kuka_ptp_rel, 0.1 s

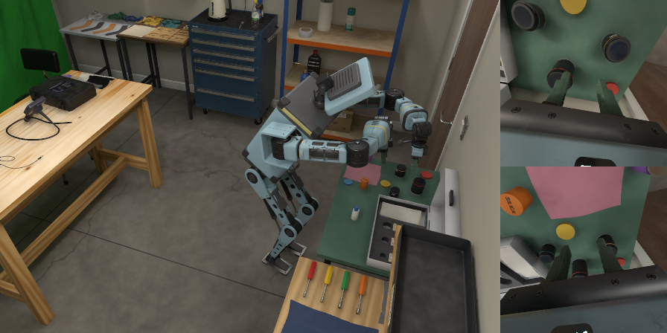R joints 128 -7 -92 88 85 -85 83, 447 139 947, 24 6 -97, -23 97 1, 45. L joints 124 31 -90 85 90 -91 67, 586 167 946, 7 1 -100, -22 98 0, 45. Torso joints 379. Base. Camera 754 -1556 2192, -43 65 -63, 84 55 0

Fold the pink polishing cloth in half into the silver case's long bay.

R: PTP_REL {A1 -0.06, A2 0.02, A3 -0.02, A4 -0.13, A5 0.00, A6 0.04, A7 -0.15}
L: PTP_REL {A1 -0.05, A2 -0.12, A3 -0.02, A4 -0.25, A5 0.00, A6 0.02, A7 -0.14}
SET_base({forward -1.2, left 6.4, turn_left 0.01})
